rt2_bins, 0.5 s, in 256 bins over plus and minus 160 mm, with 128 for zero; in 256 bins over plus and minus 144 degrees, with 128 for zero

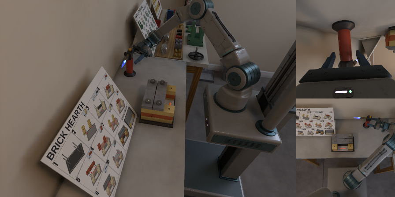R 624 -195 96, 49 80 -35, -85 52 0, 66. Base. Camera 397 753 683, 8 -73 -68, -98 -17 6

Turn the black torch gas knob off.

0 122 110 166 118 116 142 118 128 128 128
